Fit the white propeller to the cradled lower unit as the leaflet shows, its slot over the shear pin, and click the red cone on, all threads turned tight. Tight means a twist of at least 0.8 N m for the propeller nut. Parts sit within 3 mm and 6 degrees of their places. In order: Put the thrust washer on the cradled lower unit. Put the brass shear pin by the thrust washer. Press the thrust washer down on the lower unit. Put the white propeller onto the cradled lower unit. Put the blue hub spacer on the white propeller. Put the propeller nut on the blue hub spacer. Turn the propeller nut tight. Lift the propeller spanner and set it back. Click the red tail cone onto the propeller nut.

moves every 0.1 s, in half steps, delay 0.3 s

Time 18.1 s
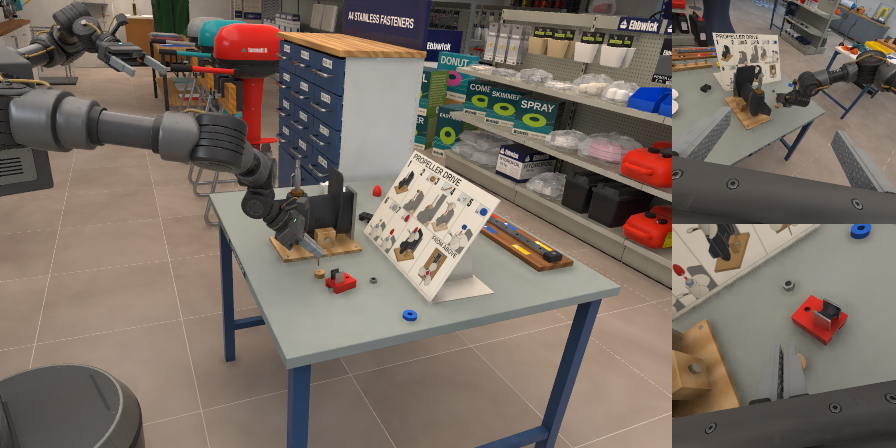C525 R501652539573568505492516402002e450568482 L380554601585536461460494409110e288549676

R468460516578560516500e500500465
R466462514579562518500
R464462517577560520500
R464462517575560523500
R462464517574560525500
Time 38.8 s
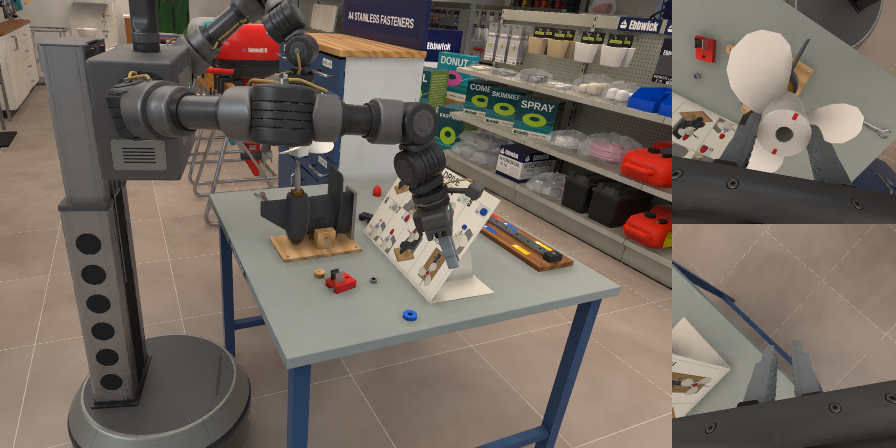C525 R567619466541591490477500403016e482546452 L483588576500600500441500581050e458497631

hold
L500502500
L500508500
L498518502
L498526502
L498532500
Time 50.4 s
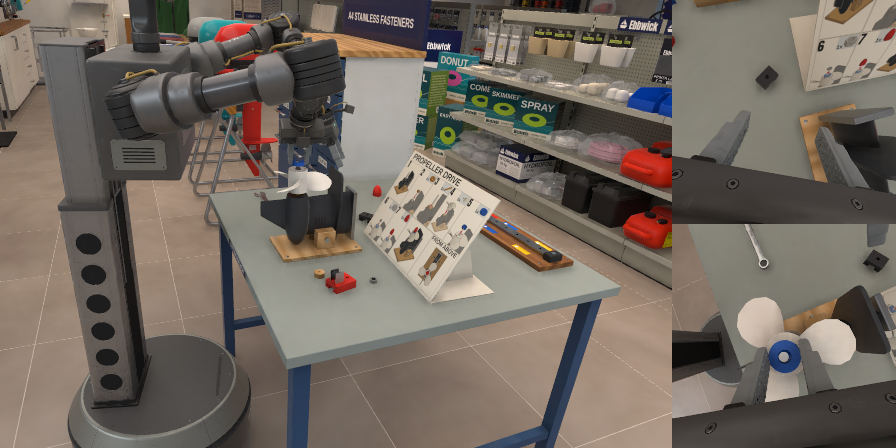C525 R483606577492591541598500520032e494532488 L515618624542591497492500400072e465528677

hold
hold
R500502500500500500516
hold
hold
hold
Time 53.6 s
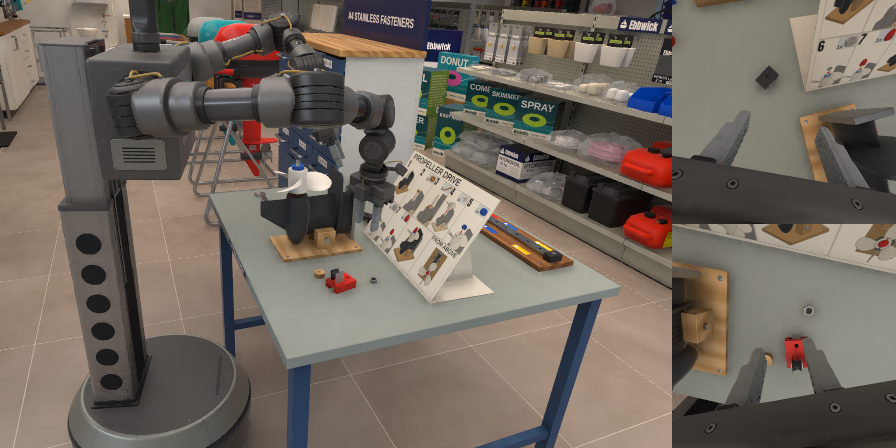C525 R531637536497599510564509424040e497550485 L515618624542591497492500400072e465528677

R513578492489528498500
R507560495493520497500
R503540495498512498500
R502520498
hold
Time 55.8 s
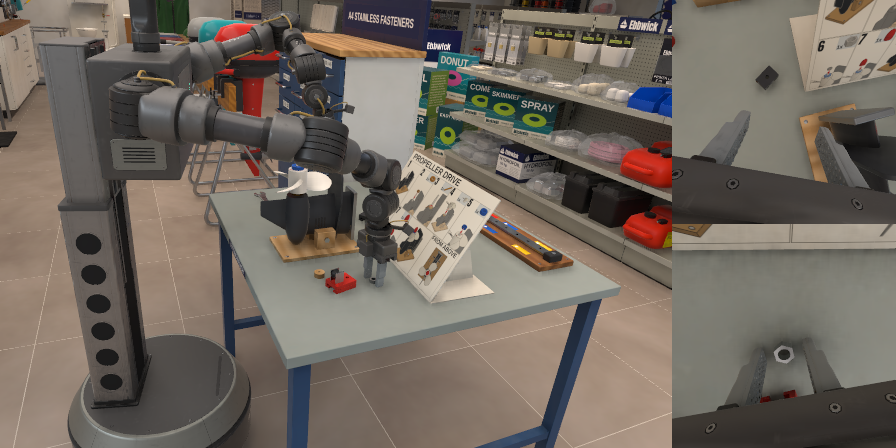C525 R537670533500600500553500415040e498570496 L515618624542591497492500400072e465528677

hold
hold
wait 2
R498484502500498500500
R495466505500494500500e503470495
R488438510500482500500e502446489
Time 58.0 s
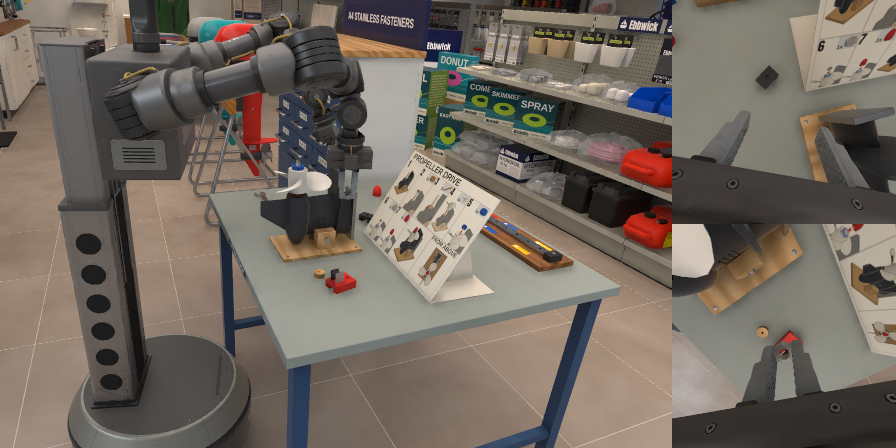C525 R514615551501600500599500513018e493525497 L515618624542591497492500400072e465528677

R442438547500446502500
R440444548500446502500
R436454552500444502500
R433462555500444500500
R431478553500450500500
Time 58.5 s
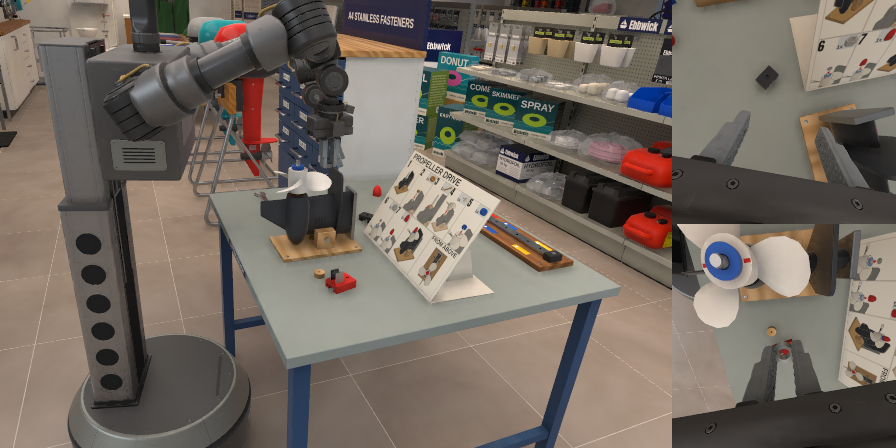C525 R501599562501600500582499557018e487512503 L515618624542591497492500400072e465529677

R436488550500458500500
R450500540500472502500
R468502526500484502500
R484504513
hold
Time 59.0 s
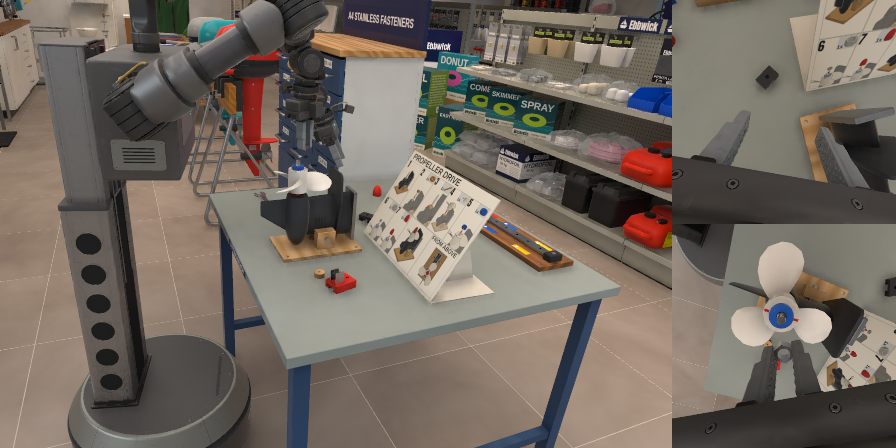C525 R485593574501600500554500584018e483506514 L514618624542591497492500400072e465529677

hold
hold
R502504500500486500500
R502512500500468498500
R500522500500442498500
R500528498500426500500e501502508
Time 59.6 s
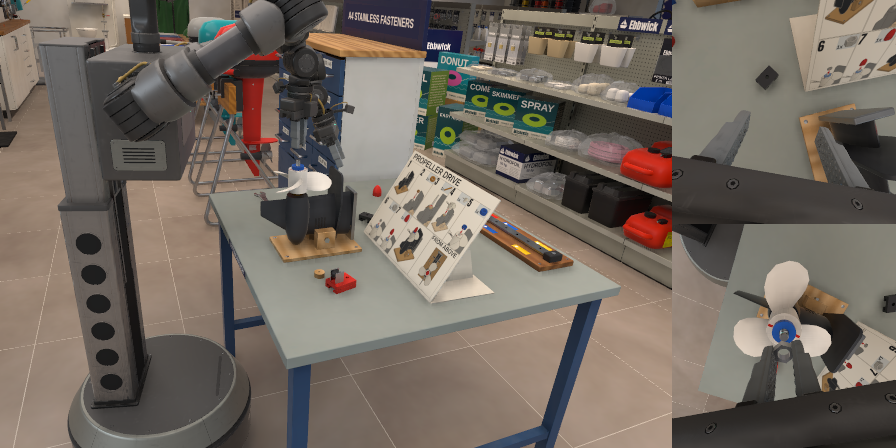C525 R483594576500600500551500586018e483507516 L515618624542591497492500400072e465529677

R500530498500426500500
R500526498500438500500
R500522500500458500500
R500518502500476500500
R500516500500488500500
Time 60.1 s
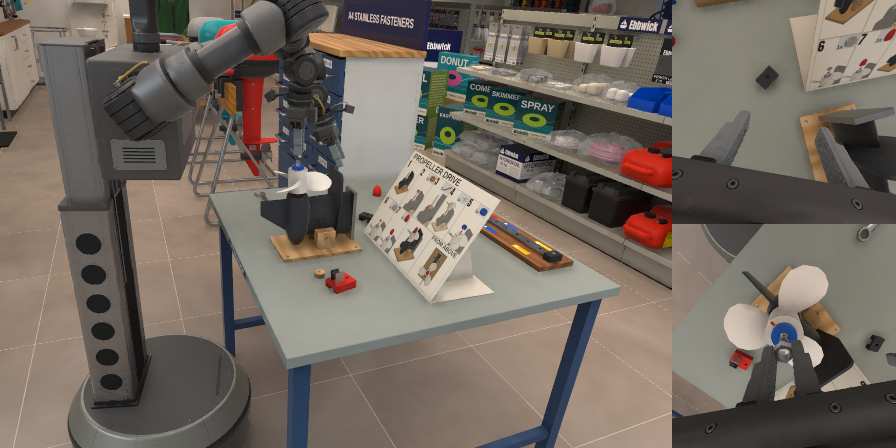C525 R483600576500600500503500600018e484508517 L515618624542591497492500400072e465528677

R500514500500494500500
R500512500500496500500
R500508500500496500500
hold
R500502498
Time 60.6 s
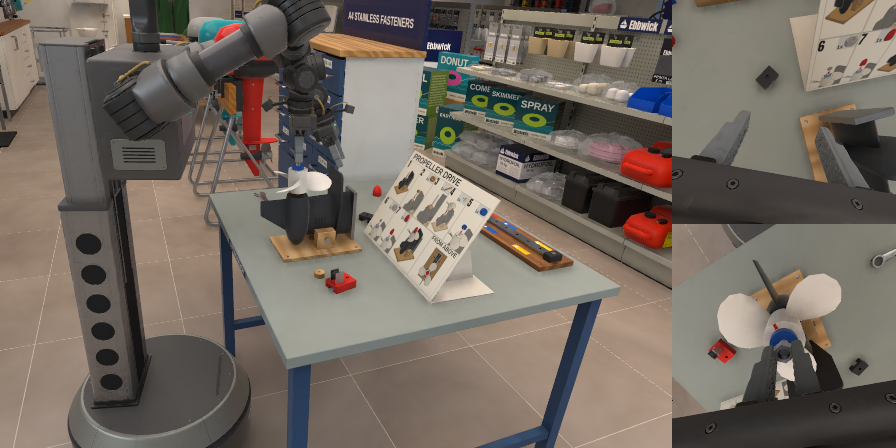C525 R483604576500600500486500599018e485510518 L515618624542591497492500400072e465528677

hold
hold
R500502498500548500500
R500502498500596500500
R500502498500626500500
R500502498500628500500
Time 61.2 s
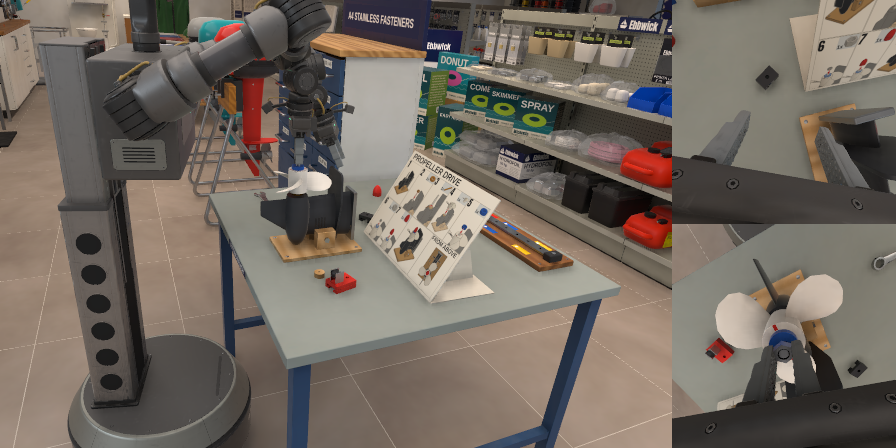C525 R483605576500600500486500599018e485510518 L515618624542591497492500400072e465528677

R500502500500630500500e508514501
R500502500500630500500
R500502500500628500500
R500502500500630500500e504512501
R500502500500630500500e496496503
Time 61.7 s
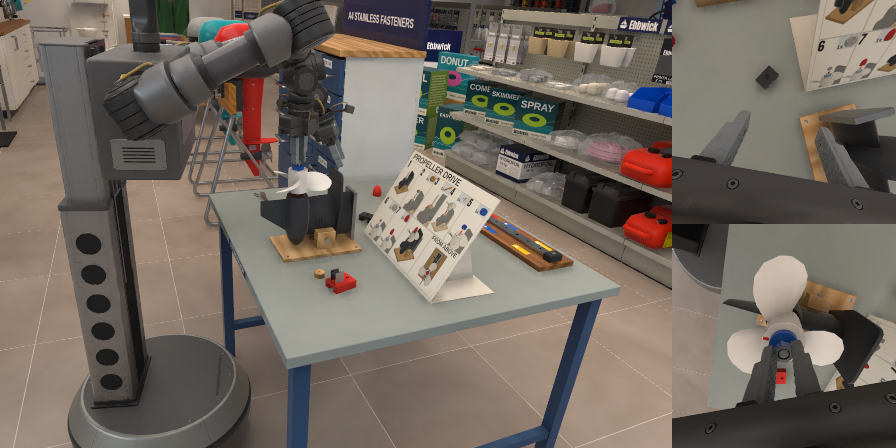C525 R483605576500600500578500563018e487514518 L515618624542591497492500400072e465528677

R502502500500630500500
R502502500500630500500e504506499
R502502500500630500500e504506499
R502502500500630500500e496494501
R502502500500628500500
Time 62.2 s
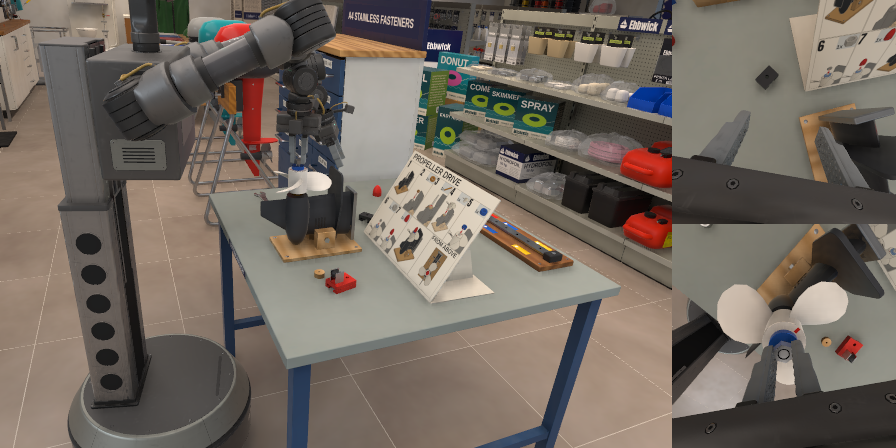C525 R483605576500600500592500460018e488516517 L514618624542591497492500400072e465528677

R502502500500630500500
R502502500500630500500e506508497
R502502498500630500500e496492499
R502502498500630500500
R502502498500630500500e504506497 L500500500
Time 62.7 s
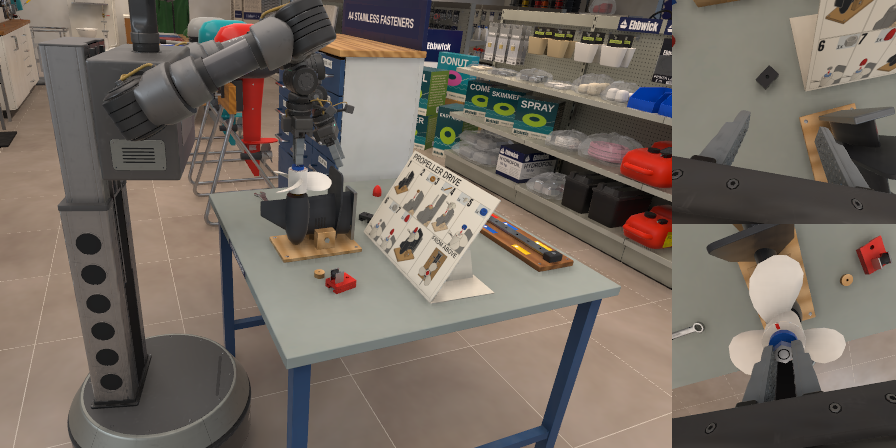C525 R483605576500600500508500400018e489517517 L514618624542591497492500400072e465528677

R502502498500630500500e504506497
R502502498500630500500e496492501
R502502498500628500500
R502502498500630500500e504506497
R502502498500628500500e504506497
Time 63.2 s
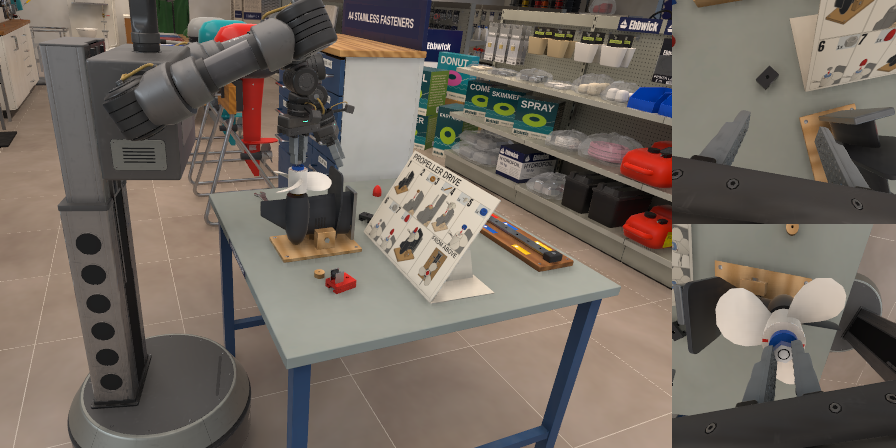C525 R483605576500600500415500447018e488516517 L515618624542591497492500400072e465529677

R502502498500630500500e496494503
R500502498500620500500
R500502498500580500500
R500502498500536500511
hold
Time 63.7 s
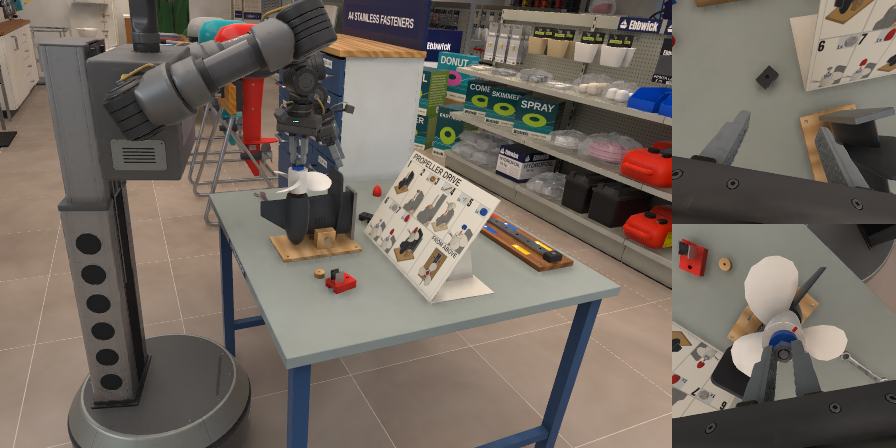C525 R483605576500600500414500550018e488516517 L514618624542591497492500400072e465528677

hold
hold
R500500500500492500500
R500500500500452500500e494488499
R500498500500406500500
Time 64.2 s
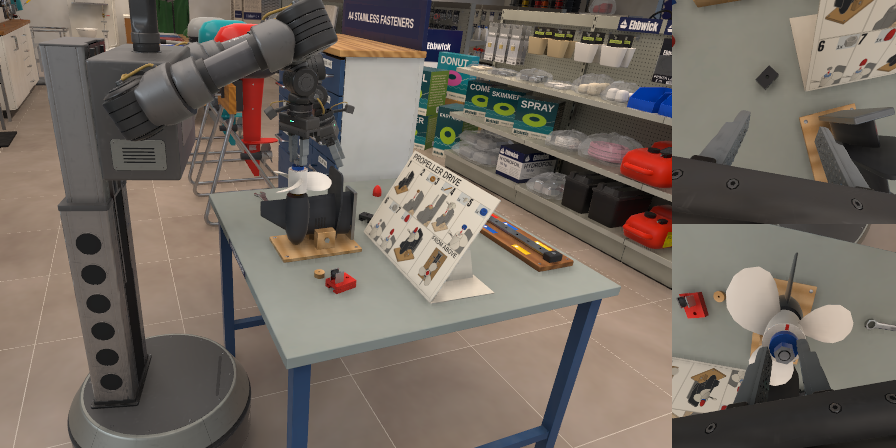C525 R483606576500600500429500571029e489517517 L515618624542591497492500400072e465528677

R500498498500378500500
R498498500500372500500e490482502
R500500500500370500500
R500500500500370500500
R500500500500372500500e489482506
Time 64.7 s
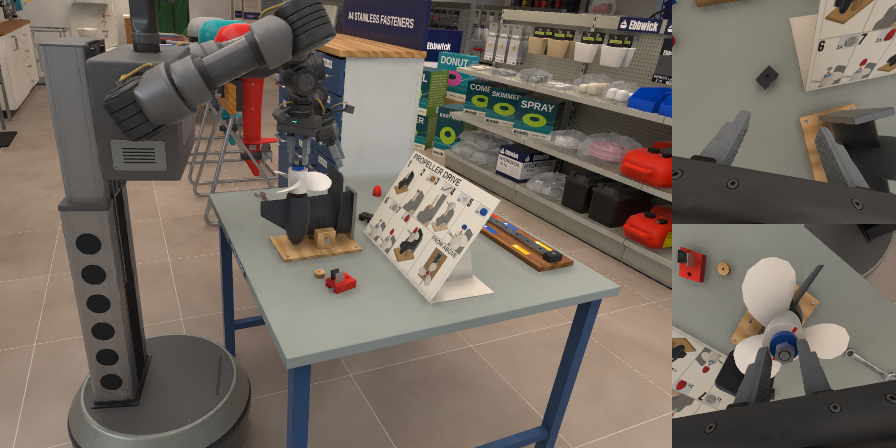C525 R483605576500600500404500527029e487515517 L515618624542591497492500400072e465528677

R500500500500372500500
R498500500500370500500
R498500500500372500500e487482506
R500500498500370500500
R502498500500370500500
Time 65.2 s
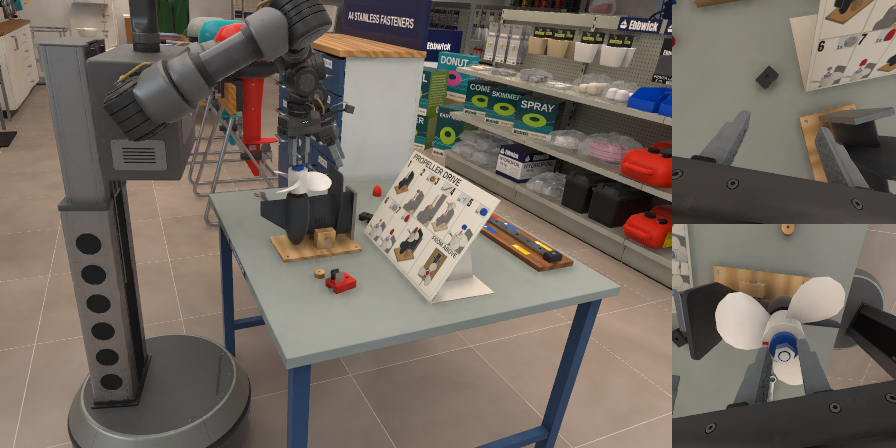C525 R483605576499600500440500420029e484510519 L515618624542591497492500400072e465528677

R500500500500370500500e487480506
R500500500500372500500
R500500498500372500500
R498500500500372500500e485482507
R500500500500372500500
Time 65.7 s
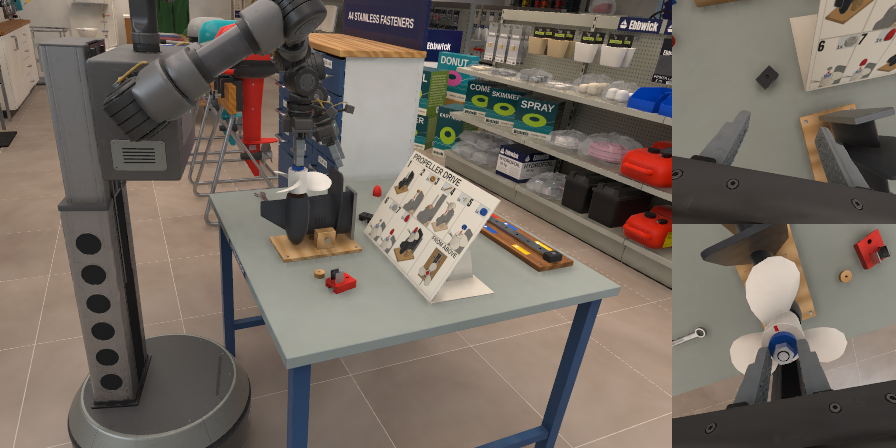C525 R483605576500600499534500406029e482506520 L515618624542591497492500400072e465528677

R500500500500370500500
R500498500500372500500e485482507
R500498500500372502500
R500500500500372502500e483482509
R500500500500372500500
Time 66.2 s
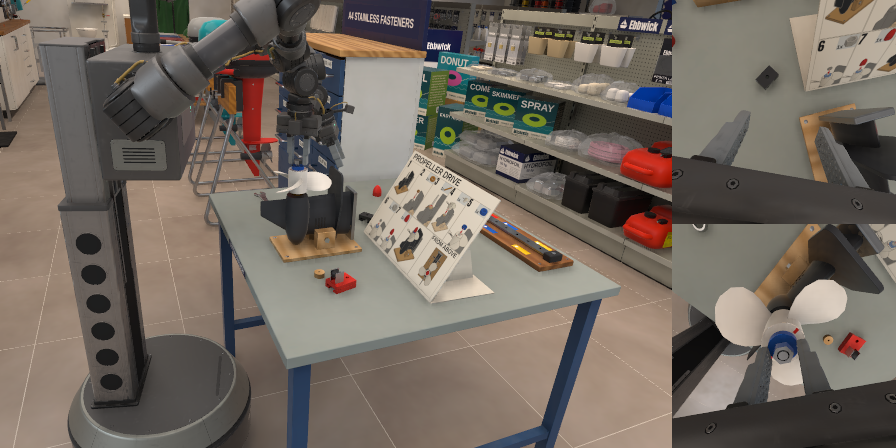C525 R483606576501600499600499498029e478501523 L515618624542591497492500400072e465528677

R500500498500372500500
R500500500500378500500
R500500500500418500500e489488506
R500500500500466500471
hold
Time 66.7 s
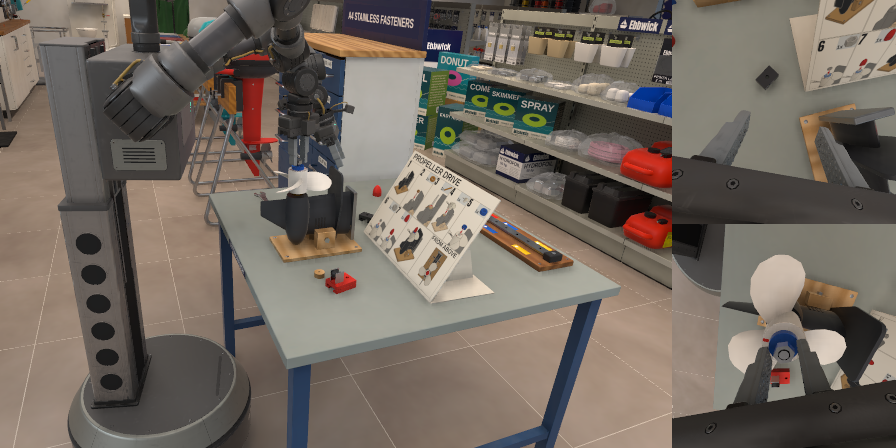C525 R483605576501600500549500587029e474497525 L515618624542591497492500400072e465528677

hold
hold
hold
hold
R498500498500548500500
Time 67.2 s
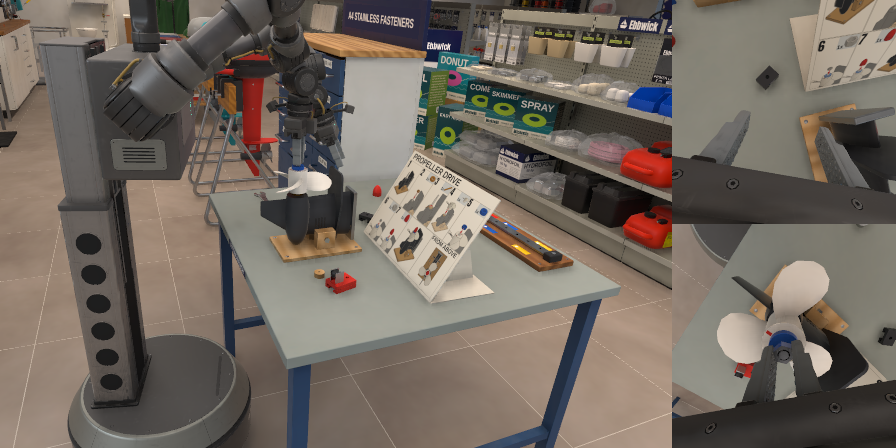C525 R483606576501600500525500597018e473497525 L515618624542591497492500400072e465528677

R498500498500596500500
R498500498500626500500e514514489
R500500498500628500500
R500500500500628500500
R500500500500630500500e517514491
R500500500500630500500
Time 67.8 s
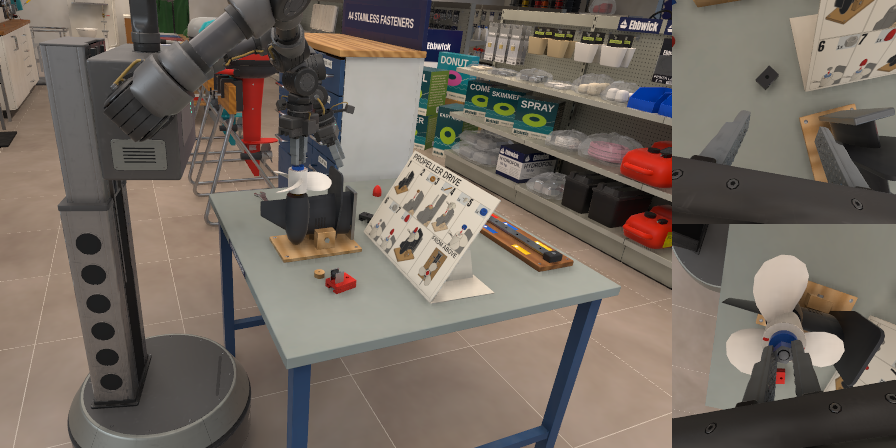C525 R483606576501600500577500564018e476499524 L515619624542591497492500400072e465529677

R500500500500628500500
R500500500500628500500e512516490
R500500500500628500500
R500500500500630500500
R502500500500630500500
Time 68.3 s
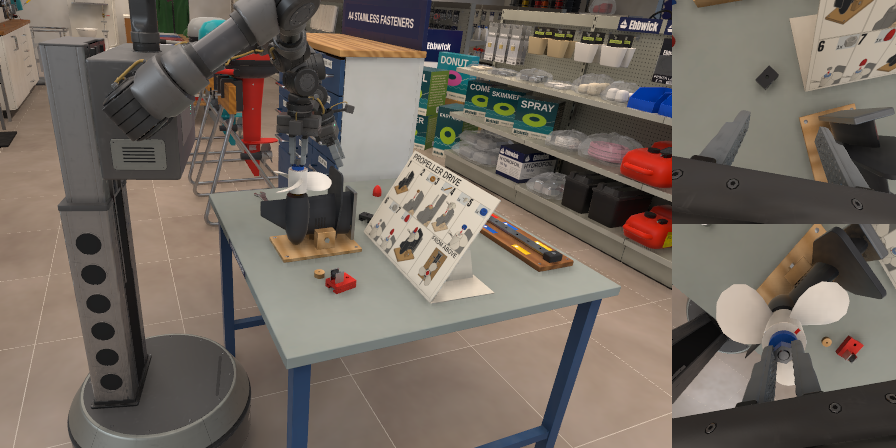C525 R483606576500600499592500462018e480503521 L514618624542591497492500400072e465528677

R502500500500630500500e513514494
R502498500500630500500
R502498500500630500500
R502498498500628500500
R502498498500630500500e509514494
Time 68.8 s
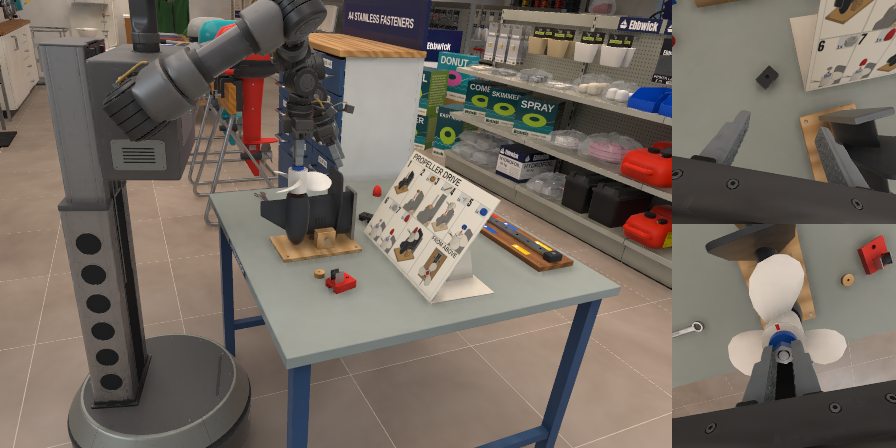C525 R483606576499600500508500400018e483508519 L514618624542591497492500400072e465528677

R502498498500630500500
R502498498500628500500
R502498498498628500500e508514497
R502498498500630500500
R502498498500630500500
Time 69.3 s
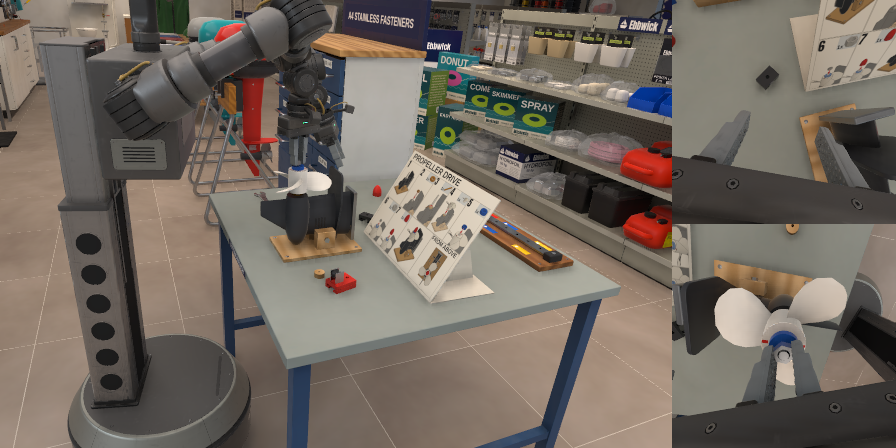C525 R483606576500600501415500447018e486512518 L514618624542591497492500400072e465528677

R502498498500630500500e508514499
R500498498500620500500
R500498498500580500500
R500498498500536500511
hold
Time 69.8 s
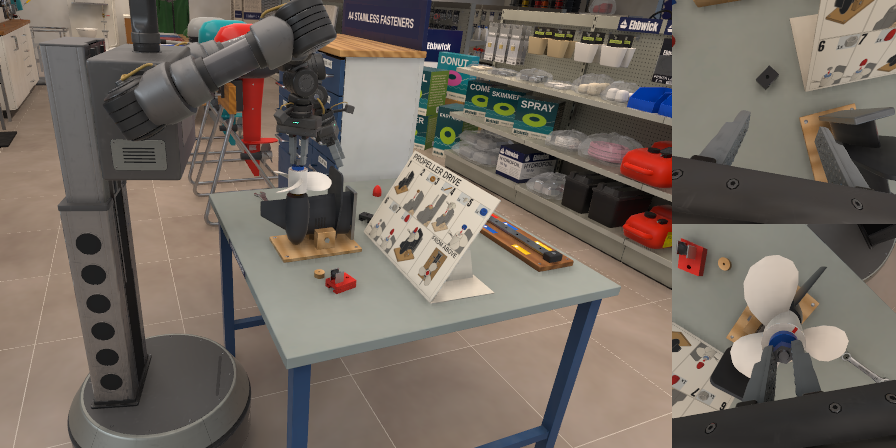C525 R483606576500600501414500550018e488516517 L515618624542591497492500400072e465528677

hold
hold
R500500498500490500500
R500500500500450500500
R500500500500406500500e492486501
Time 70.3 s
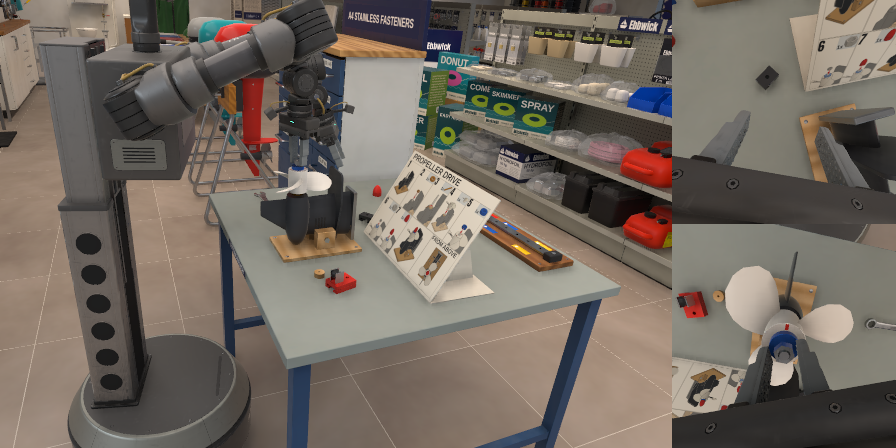C525 R483606576501600501429500571029e489517517 L515618624542591497492500400072e465528677

R498500500500380500500
R498500500500374500500
R498500500500372500500e489482506
R500500500500370500500
R500498500500372500500
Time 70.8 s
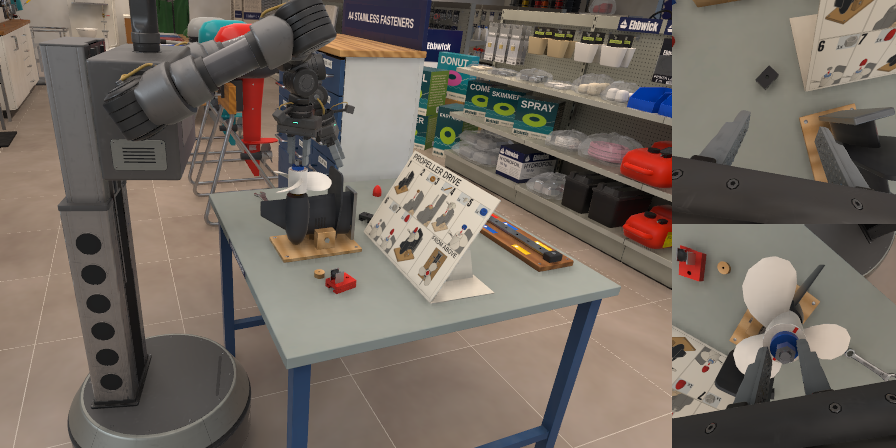C525 R483606576500600501401500516029e487514517 L515618624542591497492500400072e465528677

R500500500500372500500e487482506
R500500500500370500500
R500500498500370500500
R500498498500372500500
R500498500500372500500e485478509
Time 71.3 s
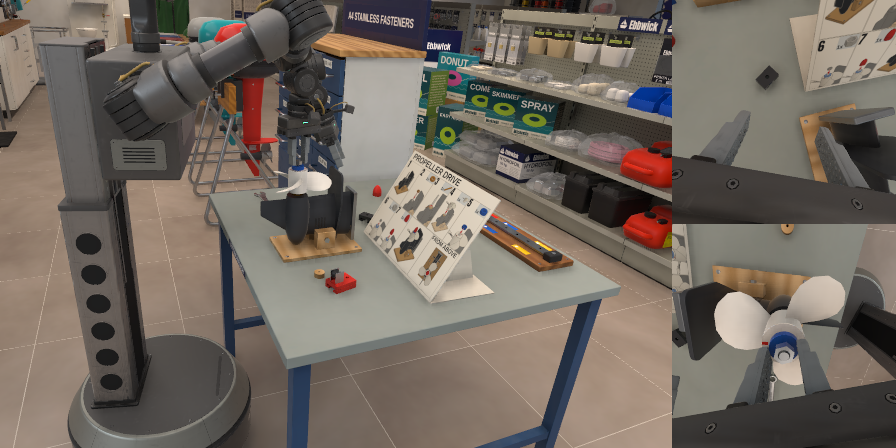C525 R483606576499600500440500420029e484510519 L515618624542591497492500400072e465529677

R500500500500370500500
R498500500500370500500
R498500500502372500500e485482507
R500500500502370500500
R502500498500370500500
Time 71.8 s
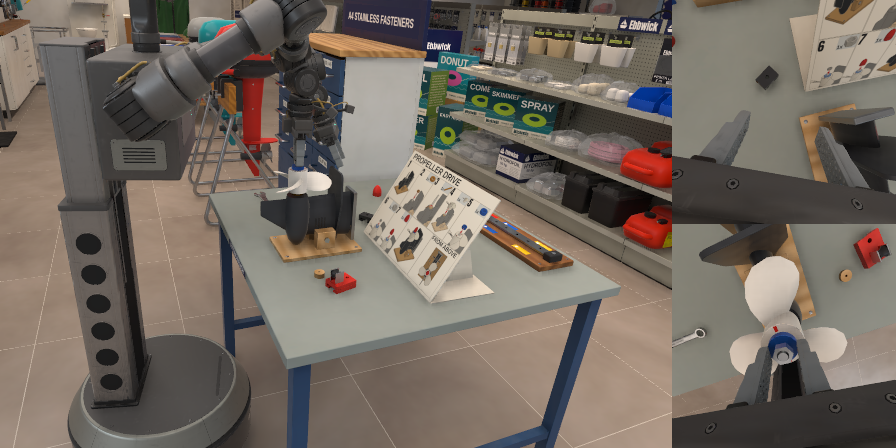C525 R483606576499600499534500406029e482506520 L515618624542591497492500400072e465528677

R500500498500372500500
R500500500500372500500e483482509
R500498500500372500500
R500498500500372500500
R500498500500370500500e485482509
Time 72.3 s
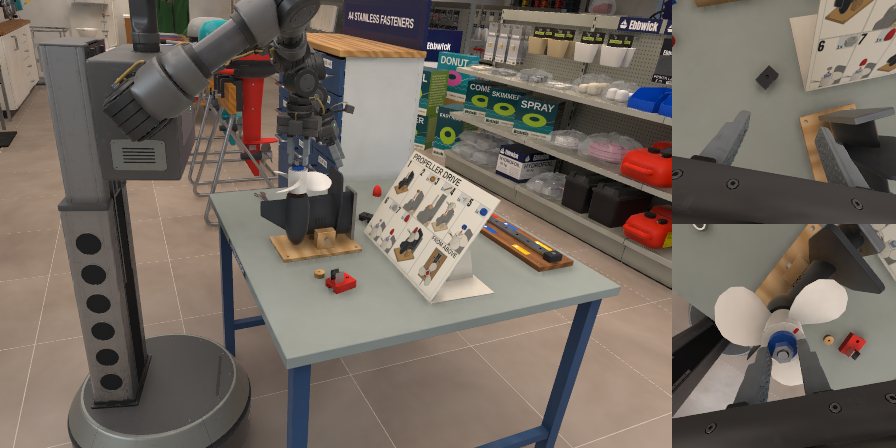C525 R483606575500600499599500487029e479502522 L515618624542591497492500400072e465528677

R500500500500370500500
R500500500500378500500
R500500500500422500500
R500500500500464500471
hold
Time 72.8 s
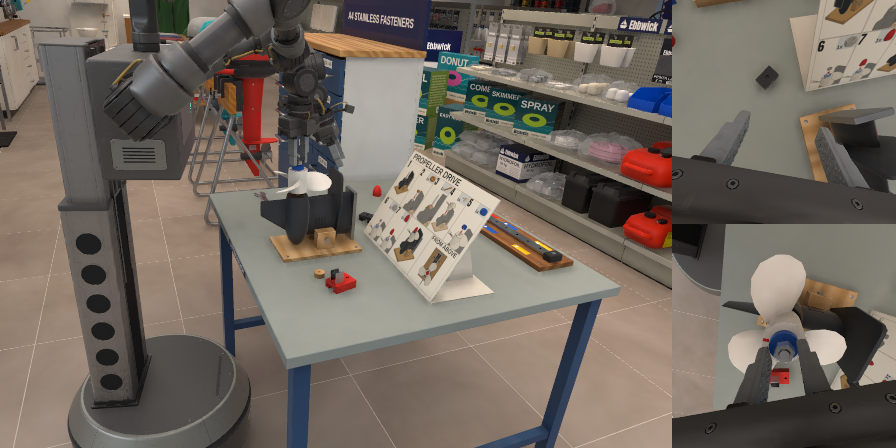C525 R483606576501600500548500587029e474497525 L515618624542591497492500400072e465528677

hold
hold
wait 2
R500500498500550500500e502502498
R500500498500598500500
R500500498500624500500
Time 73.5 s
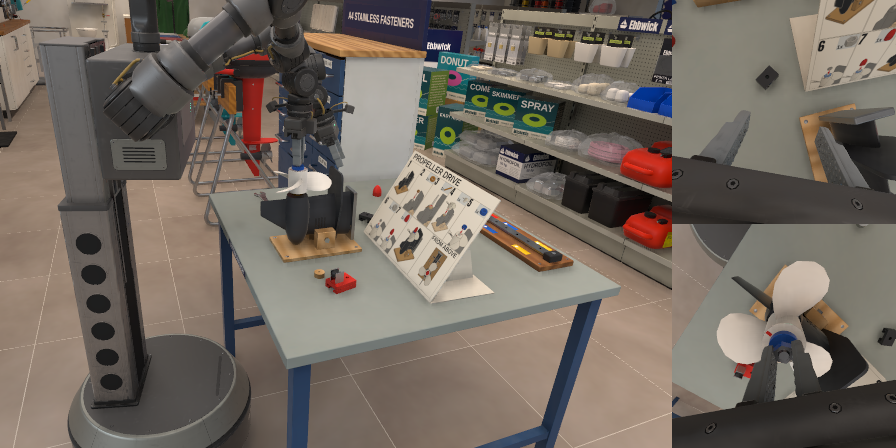C525 R483606576501600500525500597018e474497525 L515618624542591497492500400072e465528677

R500500498500626500500e515514491
R500500498500628500500
R500500500500630500500
R500500500500628500500e515516491
R500500500500628500500
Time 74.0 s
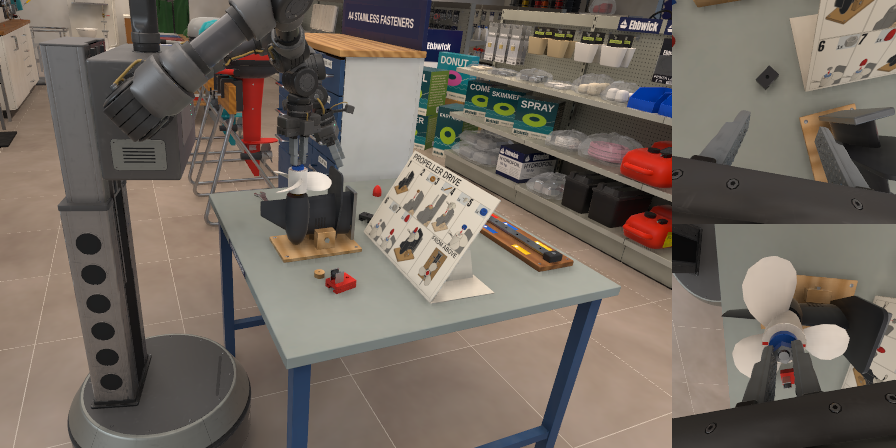C525 R483606576500600499589500546018e477500523 L515618624542591497492500400072e465528677

R500500500500628500500
R500500500500630500500e514516489
R500500500500630500500
R500500500500628500500
R502500500500630500500e513516492
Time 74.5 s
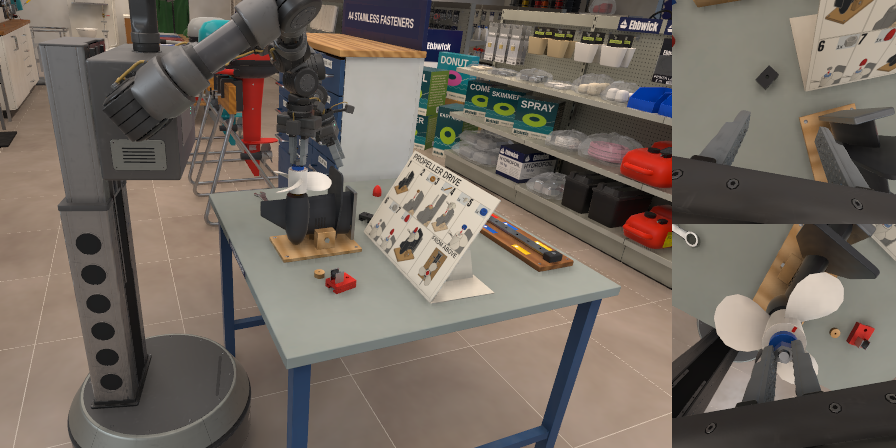C525 R483606576500600499587500451018e480504521 L514618624542591497492500400072e465528677

R502500498500630500500
R502500498500630498500
R502500498500628500500e511516494
R502500498500628500500
R502500498500628500500
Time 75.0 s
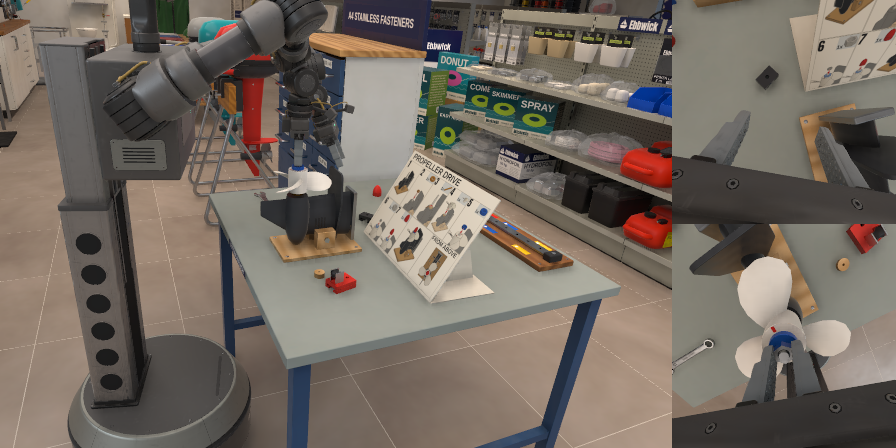C525 R483606576499600500486500401018e484509519 L514618624542591497492500400072e465528677

R502500498500628500500
R502500498498628500500e508514499
R502500498498628500500
R502500498500628500500
R500500498500630500500e508514499
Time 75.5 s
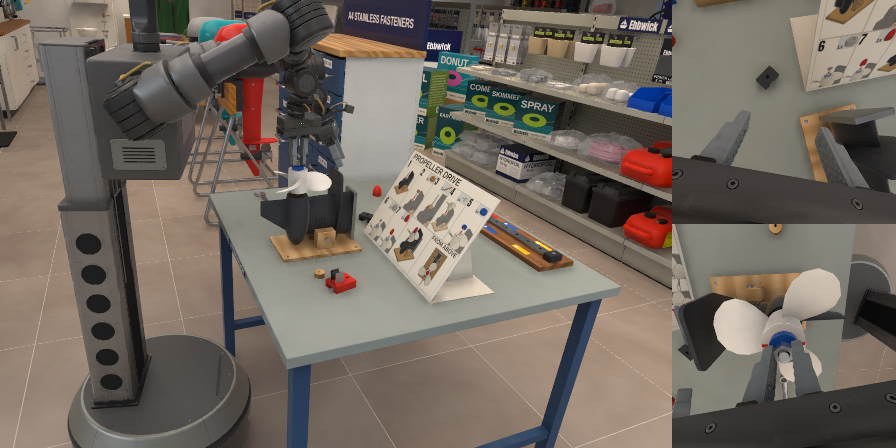C525 R483606576500600501406500467018e487513518 L515618624542591497492500400072e465528677

R500500498500620500500
R500500498500580500500
R500500498500536500511
hold
hold
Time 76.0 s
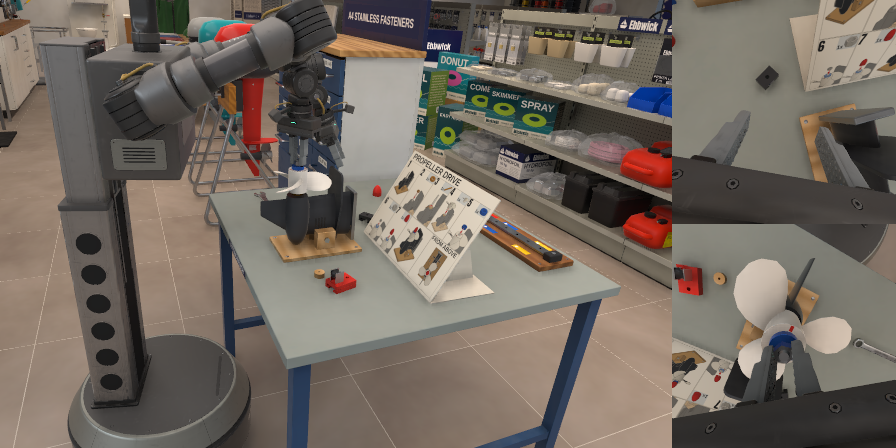C525 R483606576501600501424500565018e489517517 L515618624542591497492500400072e465528677

hold
R500500500500492500500
R500500500500452500500
R500498500500406500500e492484501
R500498500500378500500
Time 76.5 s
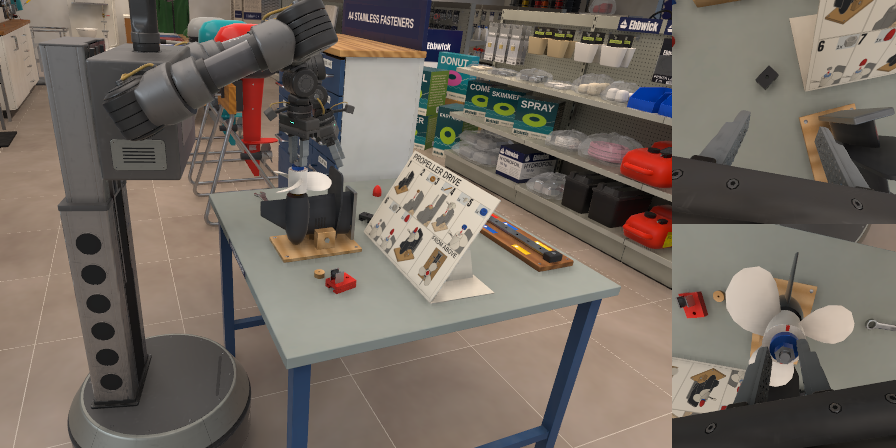C525 R483606576501600501429500570029e489517517 L515618624542591497492500400072e465528677

R498498500500370500500
R498500500500370500500e489482504
R500500500500372500500
R500500500500372500500
R498500500500372500500e487482506
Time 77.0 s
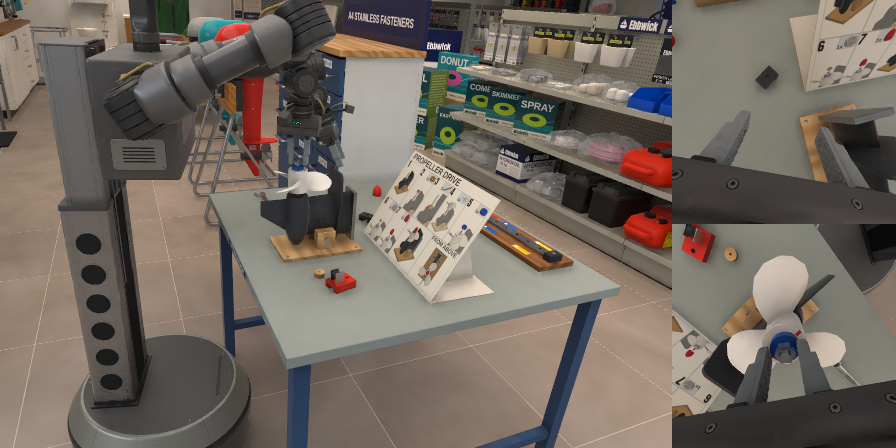C525 R483606576500600501400500493029e487513518 L515618624542591497492500400072e465528677

R500500500500370500500
R500498500500372500500
R500498498500370500500
R500498500500372500500e485478509
R500500498500372500500
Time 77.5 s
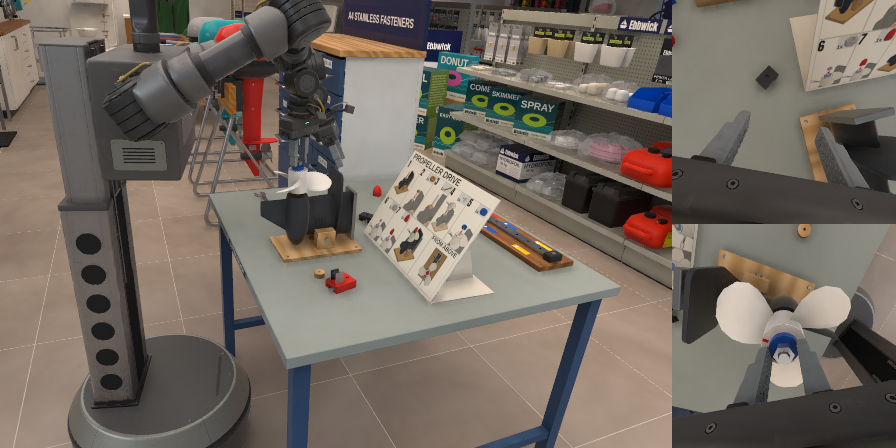C525 R483606576499600500460500409029e484509519 L515618624542591497492500400072e465529677

R500500500500372500500
R498500500502370500500
R500500500502372500500e483480507
R500500498500372500500
R500498500500372500500
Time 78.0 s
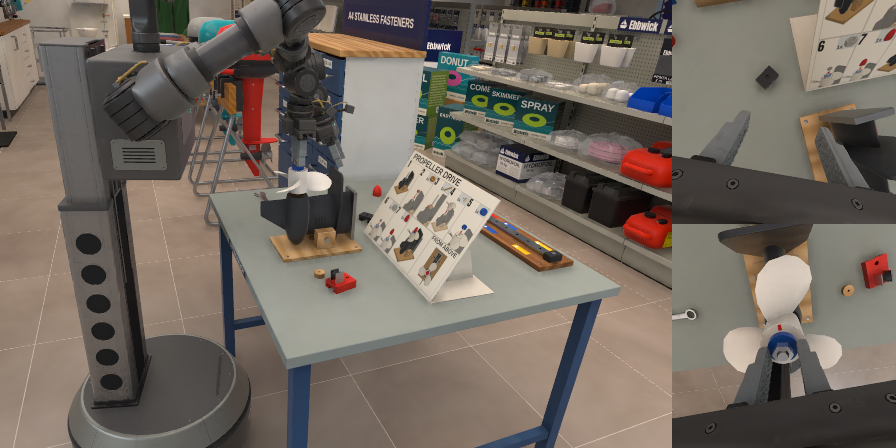C525 R483606576500600499563500422029e481505521 L515618624542591497492500400072e465528677

R498498500500372500500
R500498500500370500500e483482509
R500500500500372500500
R500500500500372500500
R500500500500372500500e485484509
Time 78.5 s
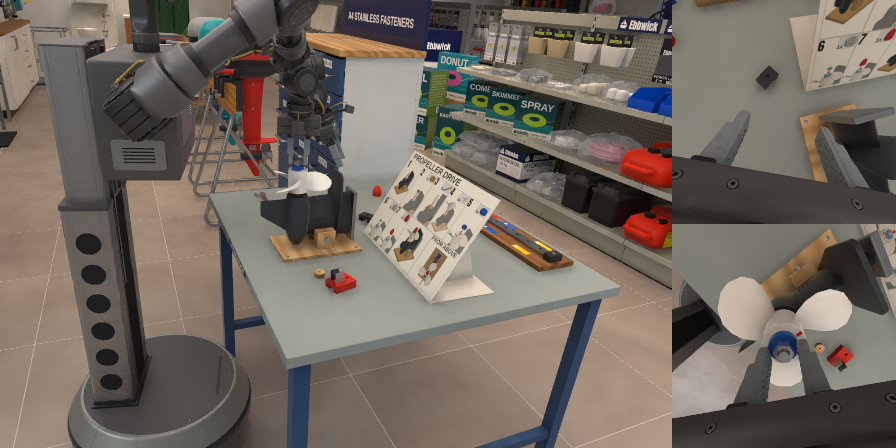C525 R483606576500600499598500519029e477501523 L515618624542591497492500400072e465528677

R500500500500378500500
R500498500500420500500
R500500500500464500471
hold
hold
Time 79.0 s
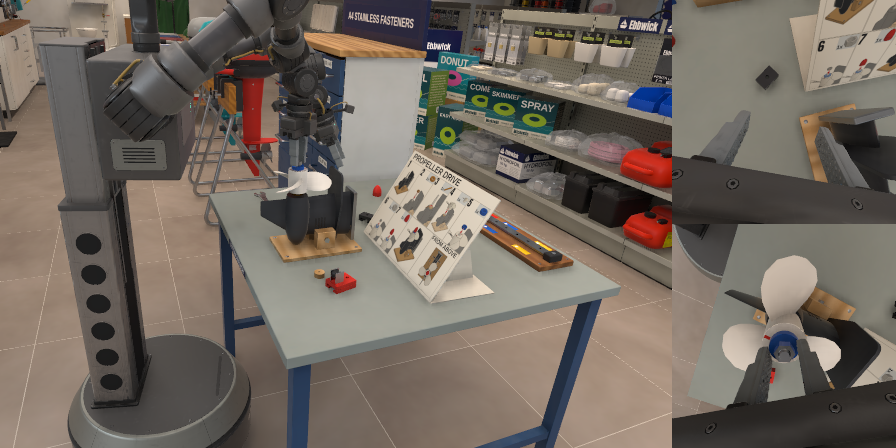C525 R483606576501600500533500595029e474497525 L515618624542591497492500400072e465528677

hold
hold
hold
R500500498500550500500
R500500498500598500500e509508492
R500500498500626500500
